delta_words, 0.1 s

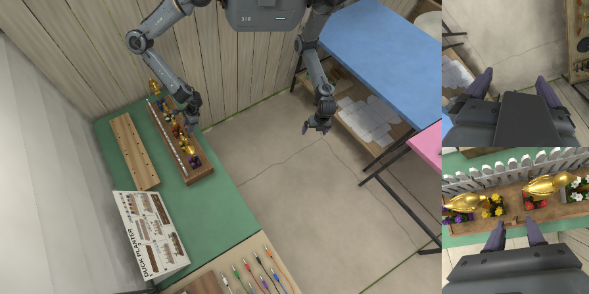R -254 1165 736, -32 93 -17, -48 0 87, 43. L 419 1138 668, 0 100 0, -100 0 7, 94. Base. Camera 2117, -5 89 46, 100 6 0

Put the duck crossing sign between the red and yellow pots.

R down 3 tipaway 1 cw 1 tipright 2 close 10 L right 0 B500500500
